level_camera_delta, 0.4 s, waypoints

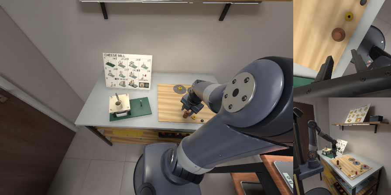R 256 548 318, 3 100 3, 62 1 -78, 44. Base. Camera 680, 0 78 62, 100 0 0

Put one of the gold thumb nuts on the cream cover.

R590535515497509504500 B500499500
